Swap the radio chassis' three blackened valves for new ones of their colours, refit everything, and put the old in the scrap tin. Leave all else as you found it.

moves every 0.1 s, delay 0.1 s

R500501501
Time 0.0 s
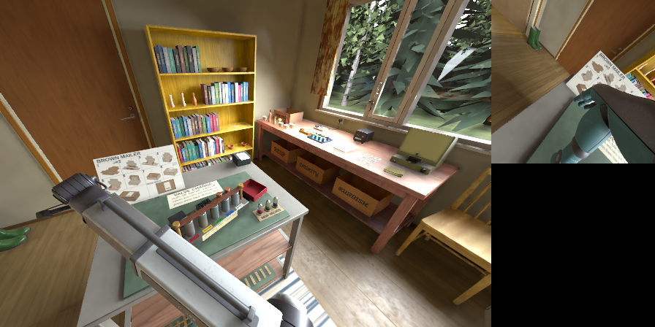C531 R366623354500600500436500577093t515490622i521603619m504605623r487605619l472601598e407584326

hold
Ri501500500r500493502l500498501
Ri502500500m501500500r500464501l501481507
Rm502500500r501442485l504457503
Rm502500500r503438464l509439482
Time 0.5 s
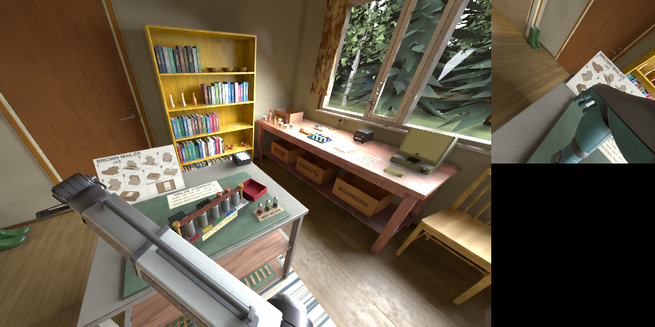C531 R365623353500600500436500577093t515490622i523603619m504605623r487584623l472591603e407584325

Ri501500500r504460461l509451468
Rr503483471l507473470
hold
hold
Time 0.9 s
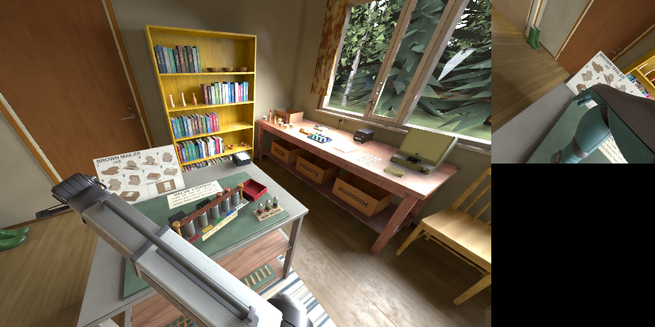C531 R365623353500600500436500577093t515490622i524603619m506605623r491532582l481533575e407584325

R501499501r500499498l501499498
R501493501r500500498l501500498e500489500
R500485501e499481500
R500479502r500500499e499475500
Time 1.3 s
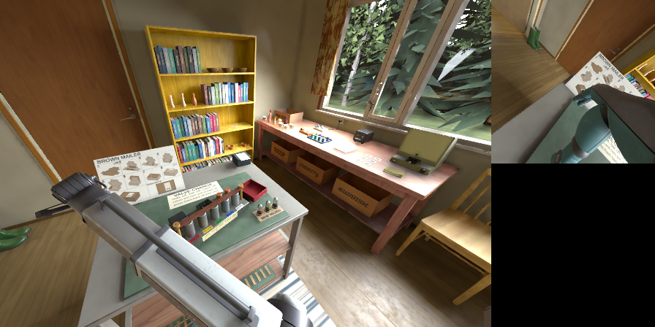C531 R366621353500600500436500577093t515490622i524603619m506605623r491531579l481532571e407583325

R500478501e499474500
R501478501e500474500
R501479501e500475500
R500480502e500475501
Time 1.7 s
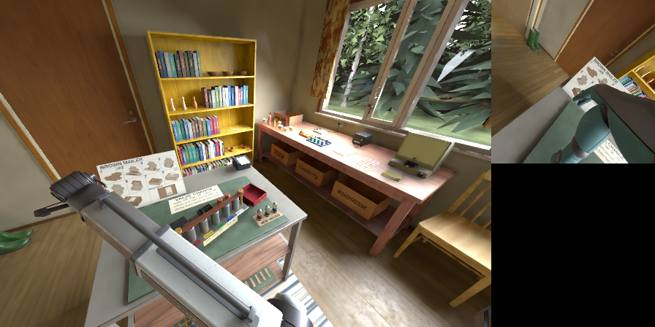C531 R366619353500600500436500577093t515490622i524603619m506605623r491531578l481532571e407581325

R500480501e499476500
R500481501e500476500
R501483501e500478500
R501487501e500482500
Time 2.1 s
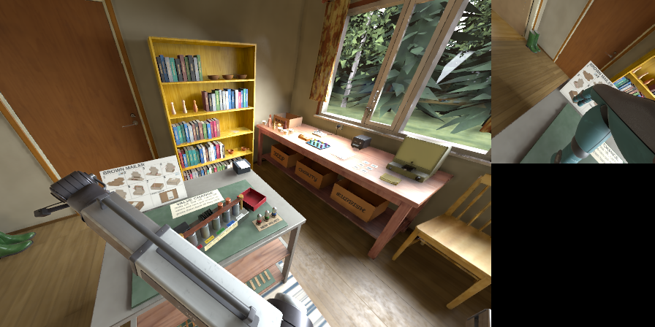C531 R363620357500600500437500578093t515490622i524603619m506605623r491531578l481532571e404582329

R500494501
hold
hold
hold
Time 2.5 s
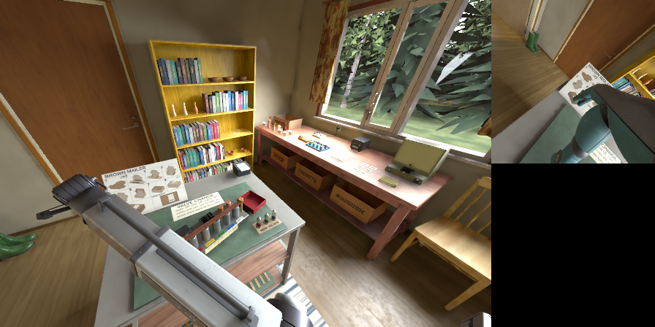C531 R365622354500600500437500578093t515490622i524603619m506605623r491531578l481532571e406582325

hold
hold
B496503500
B488508500
B477515501
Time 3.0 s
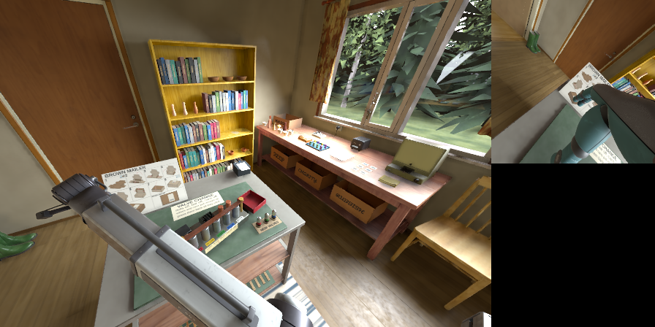C531 R365622353500600499437500578093t515490622i524603619m506605623r491531578l481532571e406582325

B468521501
B462526501
R501500500 B458528501
B457529501
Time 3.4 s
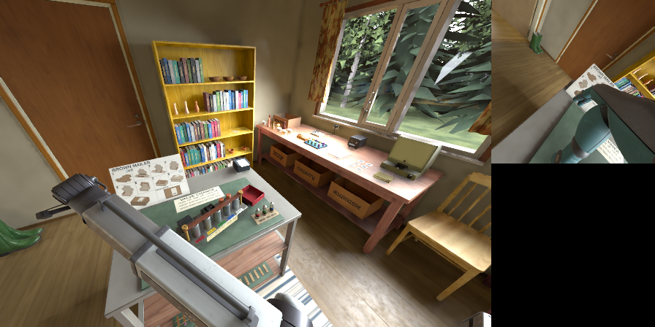C531 R366622352500600500437500577093t515490622i524603619m506605623r491531578l481532571e408582326

B458528501
B462525501
B469521501
B477516501
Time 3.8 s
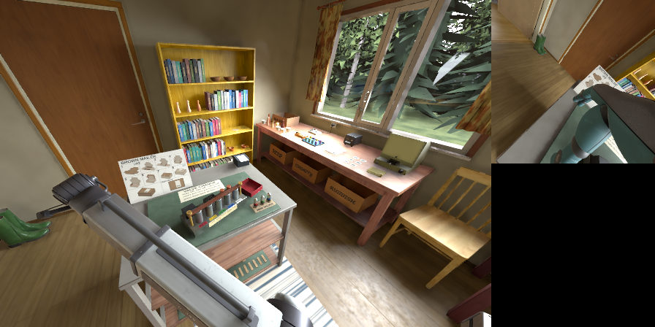C530 R365616356500600500437500578093t515490622i524603619m506605623r491531578l481532571e406577330

B487509500
hold
hold
hold
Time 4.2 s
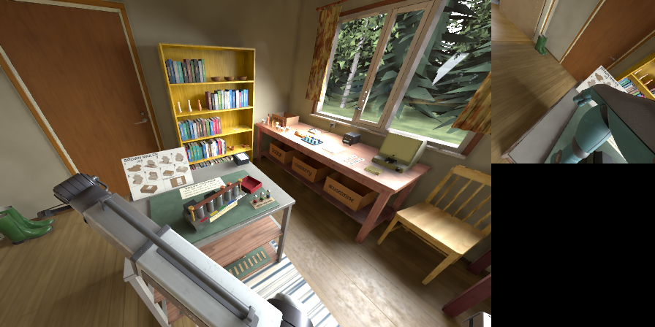C531 R364621353500600500437500578093t515490622i524603619m506605623r491531578l481532571e405582324

hold
hold
hold
hold
R505504505t500503500i500498501m500497500
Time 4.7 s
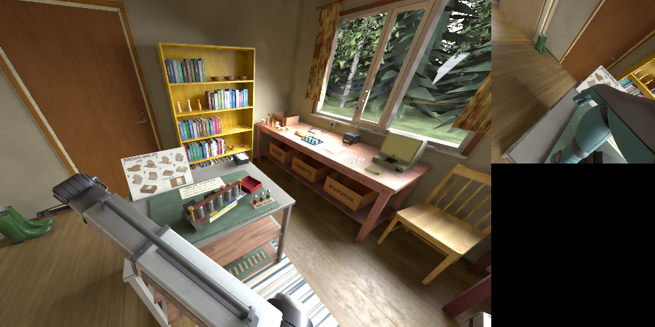C531 R364621355500600500437500578093t515490622i524603619m506605623r491531578l481532571e405581327

R511508510t500507500i500495502m500493500
R519512516t500510500i500492503m500490500
R525515520t500511500i500490503m500489500
R522514517t500511500i500489502m500489500
